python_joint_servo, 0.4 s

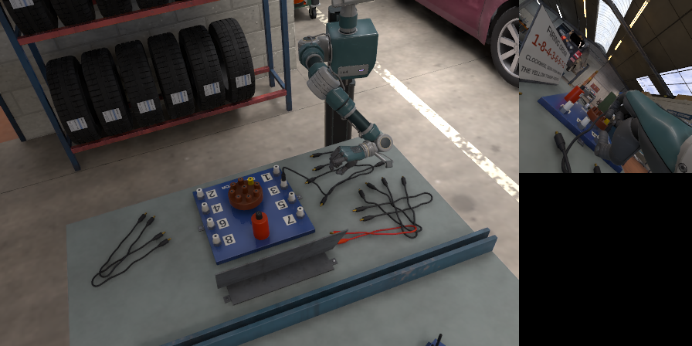R joints 100 0 -138 76 -121 116 -48, 624 -149 89, 19 -74 -64, 34 -56 75, 14, tips 17 27 107, 17 67 108, 6 44 74, -10 40 66, -21 39 59. Torso joints 685. Base. Camera 1876 -368 1283, -73 -3 -68, 4 100 -9
arm.servo_j([1.740, 0.007, -2.410, 1.323, -2.120, 2.018, -0.835])
arm.gripper.move(0.014)
arm.move_thumb(0.017, 0.027, 0.107)
arm.move_index(0.017, 0.067, 0.108)
arm.move_middle(0.006, 0.044, 0.074)
arm.move_ring(-0.010, 0.040, 0.066)
arm.move_little(-0.021, 0.039, 0.059)
torso.move(0.685)
base.move(0.000, 0.000, 0.000)

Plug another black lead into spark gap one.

arm.servo_j([1.696, 0.012, -2.340, 1.186, -2.052, 2.023, -0.621])
arm.move_thumb(0.017, 0.026, 0.107)
arm.move_ring(-0.010, 0.040, 0.065)
